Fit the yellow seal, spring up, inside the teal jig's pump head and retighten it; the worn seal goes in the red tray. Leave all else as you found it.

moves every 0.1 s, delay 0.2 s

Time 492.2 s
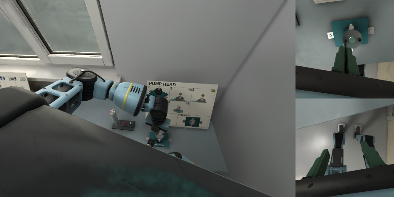C548 R499651273500600500600500492070e567618245 L513652322500600500587500450004e441571331 E522548

L500495500500506500500
L501494498500475500500
L502496498499452500500
L502500498500443500500e499510497
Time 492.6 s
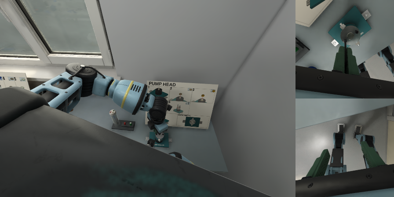C548 R498651273500600500600500492070e567618244 L512651322500600500553500415004e442568331 E522548

L503501499500441499500
L504500499500440499500
L503500500500440500500
L503500500500441500500e501511496
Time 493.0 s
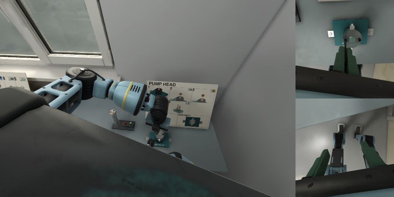C548 R498651273500600500600500492070e567618245 L514650322500600500597500477004e441572330 E522548

L503500501500441500500
L503500502500441500500
L503501502500440499500
L502501502500440499500e499512495
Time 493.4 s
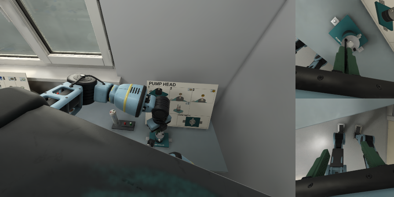C548 R498651273500600500600500492070e567618245 L515650322499600500579501561004e441577328 E522548

L501500503500441500500
L500500504500441500500
L499500504500440500500
L499500503500440499500e497512493
